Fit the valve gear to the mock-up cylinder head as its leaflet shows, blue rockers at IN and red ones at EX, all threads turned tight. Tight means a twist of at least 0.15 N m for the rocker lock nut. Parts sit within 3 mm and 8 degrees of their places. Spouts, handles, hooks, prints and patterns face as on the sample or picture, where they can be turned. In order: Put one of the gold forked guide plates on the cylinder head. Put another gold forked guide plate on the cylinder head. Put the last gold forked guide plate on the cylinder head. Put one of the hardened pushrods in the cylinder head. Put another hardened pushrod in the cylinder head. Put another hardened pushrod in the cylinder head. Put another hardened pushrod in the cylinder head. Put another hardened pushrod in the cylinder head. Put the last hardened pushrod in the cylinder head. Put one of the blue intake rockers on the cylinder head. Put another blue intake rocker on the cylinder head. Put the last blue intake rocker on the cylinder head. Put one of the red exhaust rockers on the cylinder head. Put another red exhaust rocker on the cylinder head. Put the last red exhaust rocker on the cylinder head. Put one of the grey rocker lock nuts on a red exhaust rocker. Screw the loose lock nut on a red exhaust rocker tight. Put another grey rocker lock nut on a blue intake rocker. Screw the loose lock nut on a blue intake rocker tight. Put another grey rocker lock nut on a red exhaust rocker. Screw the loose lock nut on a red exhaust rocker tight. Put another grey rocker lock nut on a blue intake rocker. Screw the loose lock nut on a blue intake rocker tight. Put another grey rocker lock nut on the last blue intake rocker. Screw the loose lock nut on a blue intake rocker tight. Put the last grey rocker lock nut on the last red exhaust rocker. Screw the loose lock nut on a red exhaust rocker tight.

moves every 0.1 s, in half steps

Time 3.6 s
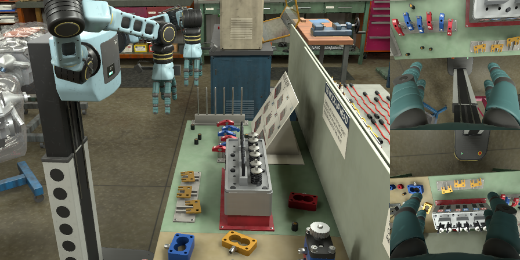C524 R473620577500600500512500599112t519434631i519566631m481566631r481434631e416543530 L494622650500600500489500401112t519566631i519434631m481434631r481566631e478578724

R498498501 L498500501
R498492501 L498494501
R498480501e502482501 L498480501e501482498
R498464501e502464501 L498462501e501464498
R498452501e504450501 L498450501e500450500
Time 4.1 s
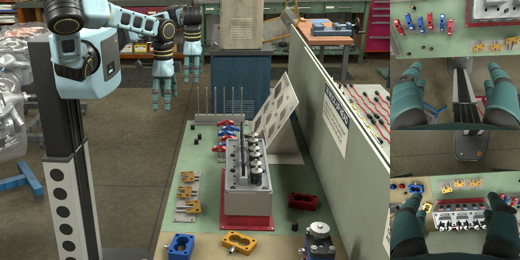C524 R473616577500600500511500599112t519434631i519566631m481566631r481434631e415541530 L494618650500600500489500401112t519566631i519434631m481434631r481566631e478576724

R498456501e504452501 L498454501e500454500
R498470501e504468501 L498470501
Re504484501
hold
hold
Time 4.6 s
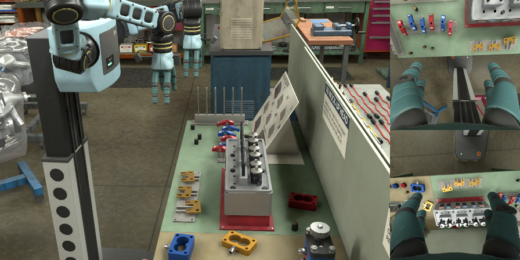C524 R473612577500600500511500599112t519434631i519566631m481566631r481434631e416535530 L494614650500600500489500401112t519566631i519434631m481434631r481566631e478570724

hold
hold
B502498497
B510491485
B522481469
B534471453
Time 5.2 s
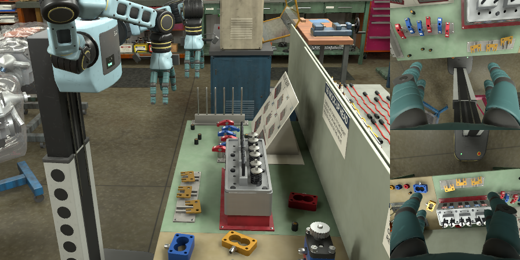C524 R472611572500600499516501599112t519434631i519566631m481566631r481434631e415535526 L497613644500600499485499401112t519566631i519434631m481434631r481566631e485570716

B541464442
B544461437
B542461438
B538466445
B529474457
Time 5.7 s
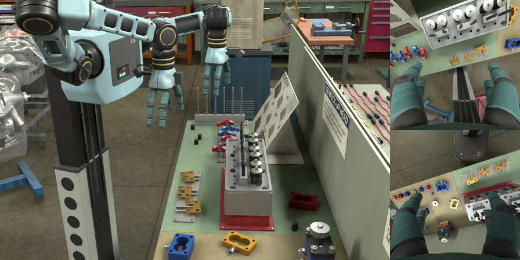C524 R476612530500600501536500593112t519434631i519566631m481566631r481434631e407535501 L515614596499600501464500407112t519566631i519434631m481434631r481566631e517570673

B518485474
hold
hold
hold
hold
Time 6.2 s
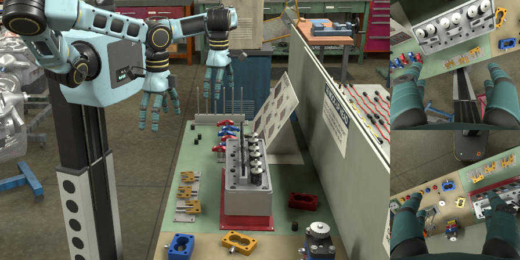C524 R474611525500600500540500592112t519434631i519566631m481566631r481434631e405535496 L516613589500600500460500408112t519566631i519434631m481434631r481566631e522570663

hold
hold
hold
hold
hold
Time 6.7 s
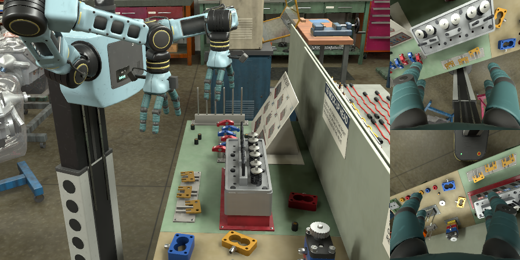C524 R474612523500600500540500592112t519434631i519566631m481566631r481434631e405535496 L516614587500600500460500408112t519566631i519434631m481434631r481566631e522570663

hold
hold
hold
R491500489500490500500 L493516504500498500500t500497500i500504500m500504500r500496500
R478498477500480500500 L485536510500494500500t500488500i500512500m500512500r500488500
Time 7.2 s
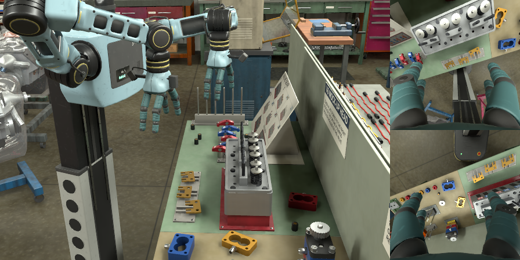C524 R474612523500600500539500592112t519434631i519566631m481566631r481434631e405535496 L516614587500600500460500408112t519565631i519435631m481435631r481565631e522570663

R460496457500460500500 L471572523500486500500t500488500i500512500m500512500r500488500
R447494439500444500500 L460606532500480500500t500496501i500507502m500507502r500493502
R443494431500440500500 L449634539500476500500t500484502i500525502m500525502r500475502
R446494434498446499500 L444650542500474500500t500495501i500508501m500508501r500492501
R458496450498460501500 L442656543500472500500t500482500i500527499m500527499r500473499
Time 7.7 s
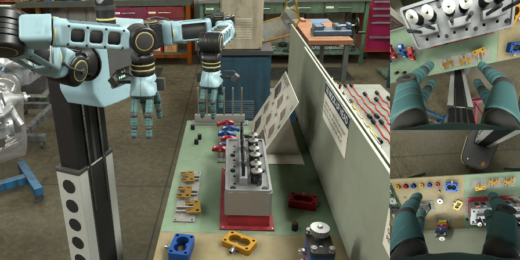C524 R465611512501600501508499600112t519434631i519566631m481566631r481434631e392548489 L509635593500600500472500404073t519547633i519457634m481457634r481543634e522579668

R472498469498472501500 L443660546500472500500t500506498i500492498m500492498r500508498
L442660548500472500500i500487498m500487498r500513498e490568520
L442660548500472500500i500483498m500483498r500517498e487572515
L440658547498472499500e484572512
L440656547498472499500
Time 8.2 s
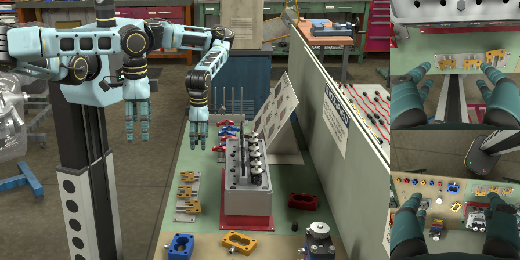C524 R462611508500600500496500600112t519434631i519566631m481566631r481434631e388554487 L498667602500600501491501400087t519552631i519448632m481448632r481552632e520594672

L444644544498472499500
L449630539500476500500
L458608531500480500500
L466586525500486500500
L476560518498490499500
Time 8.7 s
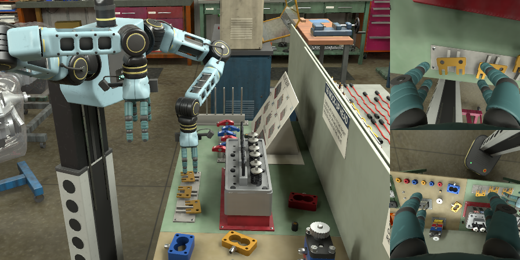C524 R462611508500600500496500600112t519434631i519566631m481566631r481434631e388554487 L489692609500600501507501400089t519553631i519447631m481447631r481553631e516607673

L485538515498494499500
R498498501 L491520508
L496510505500498500500
hold
hold
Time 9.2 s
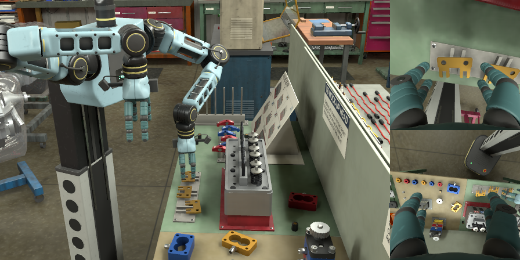C524 R461611508500600500496500600112t519434631i519566631m481566631r481434631e388554487 L487697610500600500510500401089t519553631i519447631m481447631r481553631e515610673

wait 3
R497498503 L498498501
L497498503
hold
R497498503
hold
hold
L499506502
L501514502
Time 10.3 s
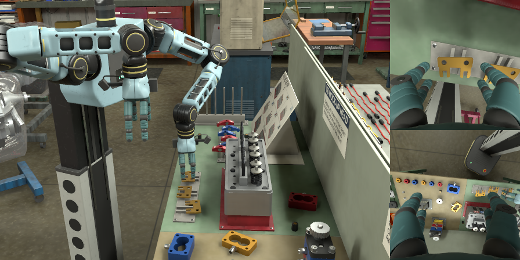C524 R461610508500600500496500600112t519434631i519566631m481566631r481434631e388554487 L487698610500600500510500401089t519553631i519447631m481447631r481553631e515610673

L501528502
L501538502
L499538502
L500530500
Le500504492
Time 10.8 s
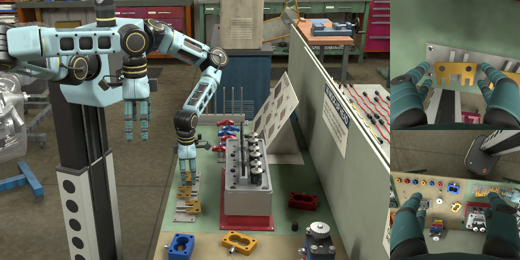C524 R461610508500600500496500600112t519434631i519566631m481566631r481434631e388554487 L487704610500600501510501401089t519553631i519447631m481447631r481553631e514613672

L499508502498500499500
hold
L498500501
hold
hold
Lt500495500i500504500m500504500r500496500
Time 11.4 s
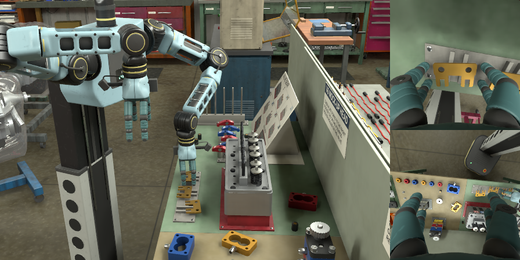C524 R461610508500600500496500600112t519434631i519566631m481566631r481434631e388554487 L487705610500600500510500401089t519552631i519447631m481447631r481553631e514613672

hold
Lt500495500i500504500m500504500r500496500
Lt500495500i500504500m500504500r500496500
Lt500495500i500504500m500504500r500496500
Lt500495500i500504500m500504500r500496500
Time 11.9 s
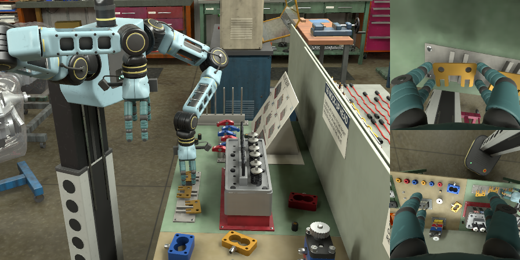C524 R461610508500600500496500600112t519434631i519566631m481566631r481434631e388554487 L487705610500600500510500401075t519544631i519453631m481453631r481547631e514613672

Lt500495500i500504500m500504500r500495500
Lt500501500i500500499m500505500
Lt500501500r500495500
Lm500499500r500495500
Li500500501m500499500
Lt500497500i500506501m500505500r500496500
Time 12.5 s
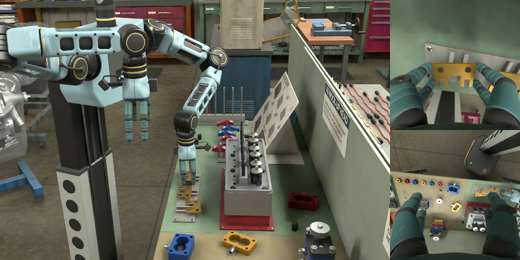C524 R461610508500600500496500600112t519434631i519566631m481566631r481434631e388554487 L487705610500600500510500401075t519544631i519453631m481455631r481541631e514613672

Lt500493500i500512501m500512500r500491500
Lt500490500i500517500m500516499r500486499
hold
Lr500486499
Li500514499
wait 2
L499492502
L499484502
L499470502
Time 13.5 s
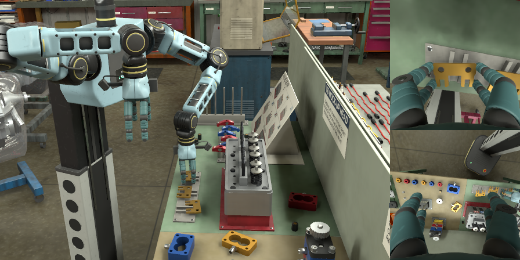C524 R461610508500600500496500600112t519434631i519566631m481566631r481434631e388554487 L487704610500600500510500401070t519543631i519456631m481458631r481541631e514612672

L499462502
L498462501
L499468502
hold
hold
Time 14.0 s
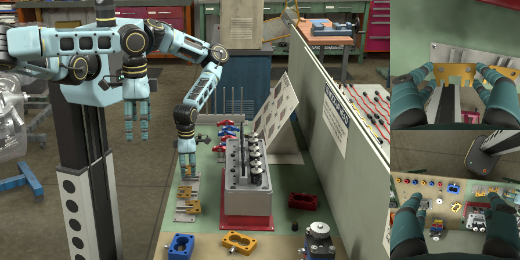C524 R461610508500600500496500600112t519434631i519566631m481566631r481434631e388554487 L487698611500600500510500401070t519543631i519456631m481458631r481541631e515609674

hold
hold
L510484501500502500500
L525466501
L552436499500506500500
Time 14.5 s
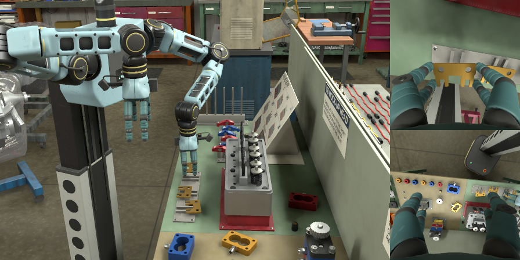C524 R461610508500600500496500600112t519434631i519566631m481566631r481434631e388554487 L489694610500600500510500400070t519543631i519456631m481458631r481541631e515608674

L575410499500508500500
L596386499500510500500e513420533
L608372500500512500500
L615366498500512500500
L620366497500514500500
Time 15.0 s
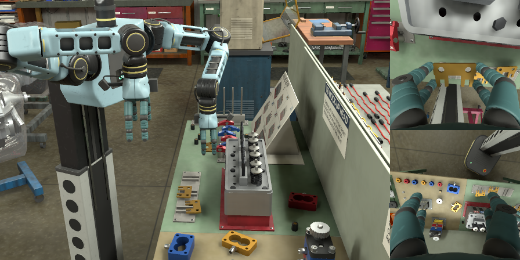C524 R461610508500600500496500600112t519434631i519566631m481566631r481434631e388554487 L509672610500600500502500400070t519543631i519456631m481458631r481541631e517594681

L620374497502512501500
L615382498502512501500
L601398498500512500500
L584416499
L558442500501506498500
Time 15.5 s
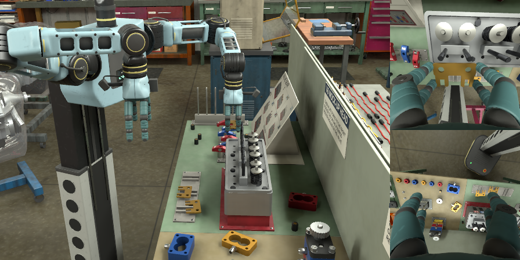C524 R461610508500600500496500600112t519434631i519566631m481566631r481434631e388554487 L530651609499600500495500400070t519543631i519456631m481458631r481541631e517584684

L537462500501504498500
L518480501
hold
hold
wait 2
L498504501
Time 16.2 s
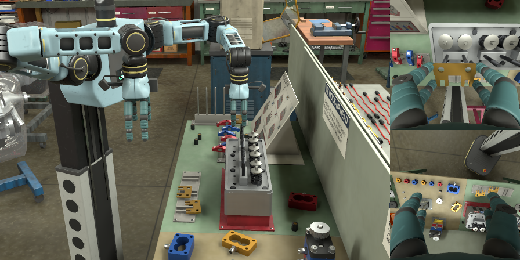C524 R461610508500600500496500600112t519434631i519566631m481566631r481434631e388554487 L534647609500600500493500400070t519543631i519456631m481458631r481541631e518582683

L498510499
L498520499
L498526499
L498536501
L498544501e502512494
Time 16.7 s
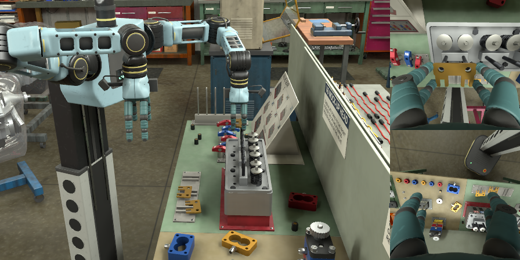C524 R461610508500600500496500600112t519434631i519566631m481566631r481434631e388554487 L534651609500600500493500400070t519543631i519456631m481458631r481541631e518584682

Re501506496 L498556501e502514492
L498566501
L498572501
L498566501
L498550501
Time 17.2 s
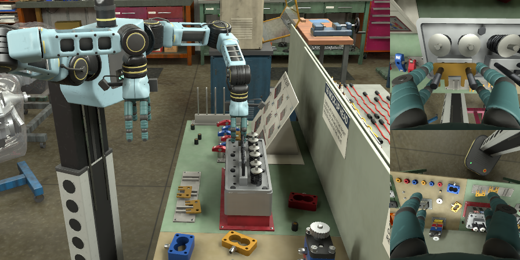C524 R461610508500600500496500600112t519434631i519566631m481566631r481434631e388555486 L534664609500600500493500400070t519543631i519456631m481458631r481541631e518588680

L497532503
hold
hold
L499502502
hold
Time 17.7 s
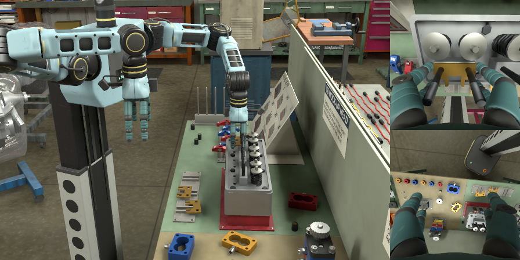C524 R461610508500600500496500600112t519434631i519566631m481566631r481434631e388555486 L534668609500600500493500400070t519543631i519456631m481458631r481541631e518589680

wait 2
Lt500496500i500507500m500507500r500493500
Lt500499500i500500501m500499500r500499500
Lt500502500i500498500m500498500r500502500
Lt500504500i500496500m500496500r500504500
Lt500510500i500491500m500490500r500512500
Lt500509500m500491500
Lt500506500i500496500m500494500r500507500
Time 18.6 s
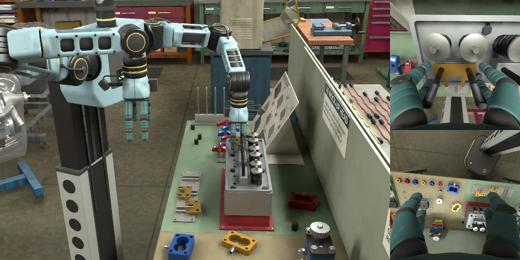C524 R461610508500600500496500600112t519434631i519566631m481566631r481434631e388555486 L534668609500600500493500400088t519552631i519448631m481449631r481551632e518590680

Lt500501500
hold
hold
L498486501
L498470501
L498444501
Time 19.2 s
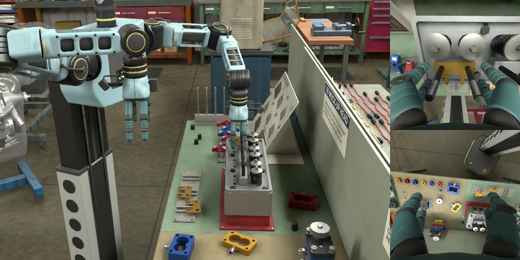C524 R461610508500600500496500600112t519434631i519566631m481566631r481434631e388555486 L534666609500600500493500400089t519553631i519447631m481447631r481553632e518589680

L496422501
L485408494
L469412485500498500500
L439446466500496500500
L413490448500492500500e518494453
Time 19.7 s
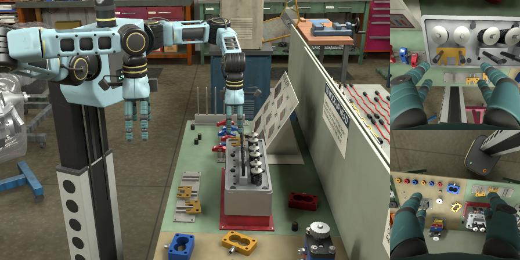C524 R461610508500600500496500600112t519434631i519566631m481566631r481434631e388555486 L528651606501600500495500400089t519553631i519447631m481447631r481553632e518584681

L395542430500492500500
L392580419500490500500
L396606407499492502500
L400616400499492502500
L408622392498492501500
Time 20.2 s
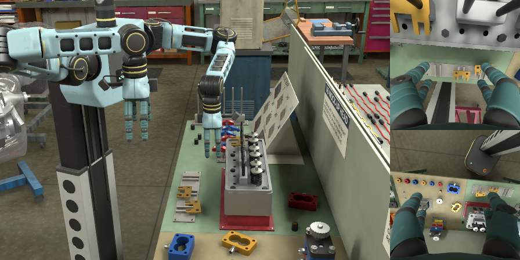C524 R461610508500600500496500600112t519434631i519566631m481566631r481434631e388555486 L508668588500600501500501400089t519553631i519447631m481447631r481553632e523591663

L416622388498490499500
L427620385498490499500
L437612386498492499500
L450598398496494499500
L464582415496494499500
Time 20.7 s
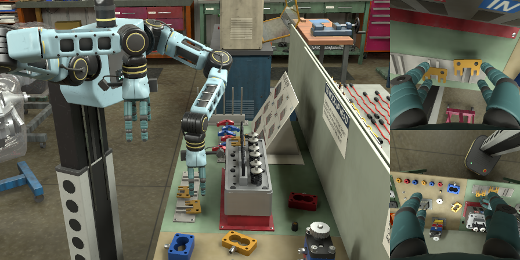C524 R461610508500600500496500600112t519434631i519566631m481566631r481434631e388555486 L495690566500600502506502400089t519553631i519447631m481447631r481553632e516607636

L476558439
L486538461
hold
hold
L500502500
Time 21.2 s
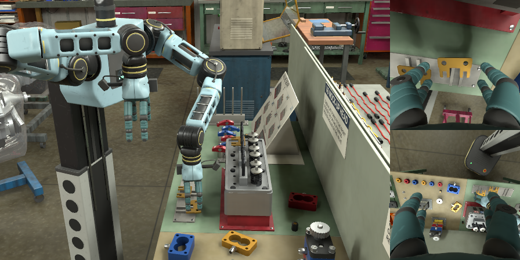C524 R461610508500600500496500600112t519434631i519566631m481566631r481434631e388555486 L493697559500600500508500400089t519553631i519447631m481447631r481553632e510612627

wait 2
L499504502t500496500i500504500m500504500r500496500
L498510501500498500500t500491501i500513501m500513501r500487501
L498518501500496500500t500497500i500503500m500503500r500497500
L498524501500494500500t500488500i500518500m500518500r500483500
L499522502498494499500t500502499i500496499m500496499r500504499
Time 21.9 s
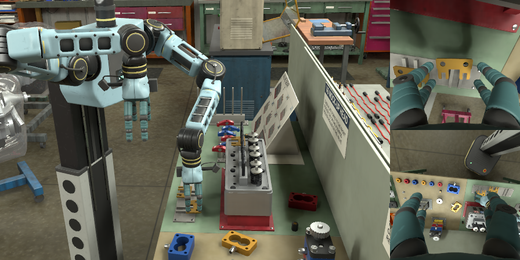C524 R461610508500600500496500600112t519434631i519566631m481566631r481434631e388555486 L493699559500600500509500400073t519546632i519456632m481456632r481544632e509613627

L499518502i500495499m500495499r500505499
hold
L499506504500498500500
hold
hold
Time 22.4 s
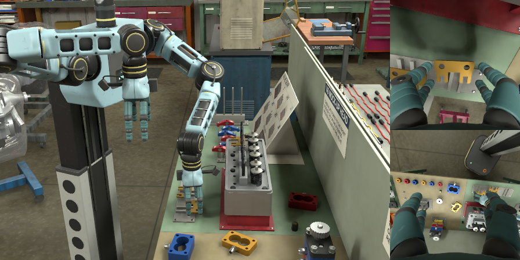C524 R461610508500600500496500600112t519434631i519566631m481566631r481434631e388555486 L493702559500600500512500401081t519549631i519452631m481452631r481549631e508614627

hold
L498502501
L498504501
L499510502
L499512502
L499512502
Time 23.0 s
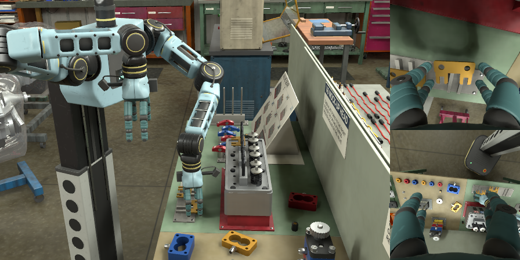C524 R461610508500600500496500600112t519434631i519566631m481566631r481434631e388555486 L493703559500600500512500401081t519549631i519451631m481451631r481549631e508615626

L499510502
hold
hold
hold
hold
Lt500494500i500505500m500505500r500495500
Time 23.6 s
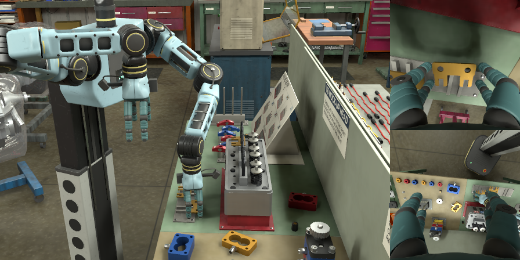C524 R461610508500600500496500600112t519434631i519566631m481566631r481434631e388555486 L493705559500600500512500401081t519549631i519451631m481451631r481549631e507616626

hold
Lt500494500i500505500m500505500r500495500
Lt500499500i500505500m500505500r500495500
Li500501500m500501500r500495500
Lr500495500
Li500501500m500501500r500499500
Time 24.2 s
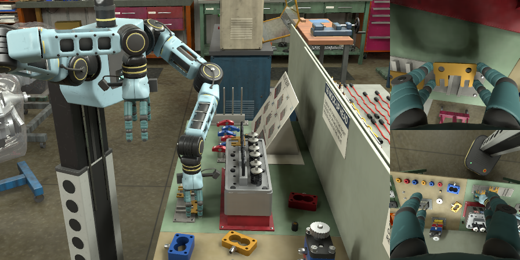C524 R461610508500600500496500600112t519434631i519566631m481566631r481434631e388555486 L493705559500600500512500401074t519545631i519455631m481455631r481541631e507616626

Lt500495500i500507500m500507500r500495500
Lt500492500i500513500m500513500r500490500
Lt500490500i500517499m500517499r500486499
Lt500490500m500515499
Li500515499
Lr500486499
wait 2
L499492504
L499484504
L499472502
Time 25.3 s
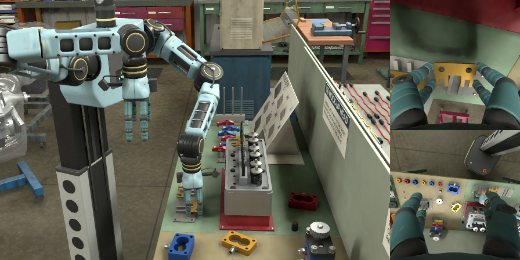C524 R461610508500600500496500600112t519434631i519566631m481566631r481434631e388555486 L493703559500600500512500401070t519543631i519457631m481458631r481541631e508615626

L499462502
L499462502
L499468502
L499480504
L499488502
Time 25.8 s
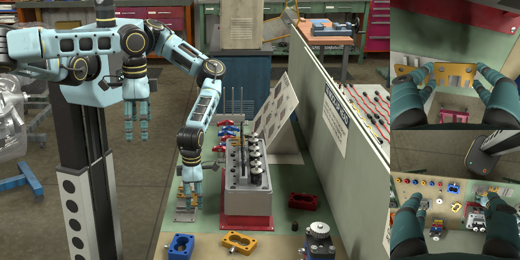C524 R461610508500600500496500600112t519434631i519566631m481566631r481434631e388555486 L493698559500600500512500401070t519543631i519457631m481458631r481541631e510613627

hold
hold
hold
L506484502500502500500
L513464499
L530428498500504500500
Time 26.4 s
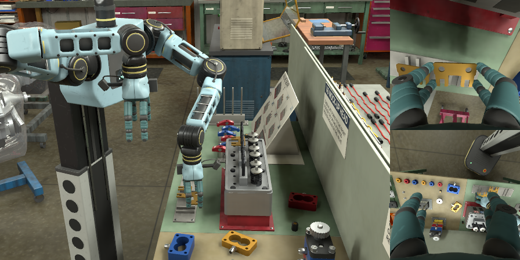C524 R461610508500600500496500600112t519434631i519566631m481566631r481434631e388555486 L493695559500600500511500401070t519543631i519457631m481458631r481541631e511611628

L543396496500506500500
L558368494500508500500
L569354493500510500500
L582352490500512500500
L593358489500514500500
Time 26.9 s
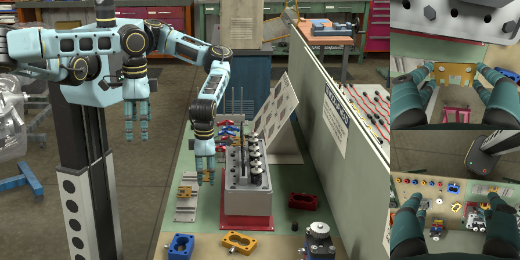C524 R461610508500600500496500600112t519434631i519566631m481566631r481434631e388555486 L505671557500600500506500400070t519543631i519457631m481458631r481541631e517599631

L601370488500514500500
L604384486500516500500
L597408489500514500500
L584432489500512500500
L562458493500508500500
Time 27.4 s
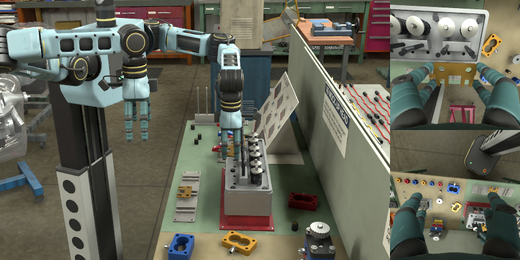C524 R461610508500600500496500600112t519434631i519566631m481566631r481434631e388555486 L525650554499600500496500400070t519543631i519457631m481458631r481541631e519589630

L543478496500506500500
L523490500
hold
hold
hold
L497504503499498498500
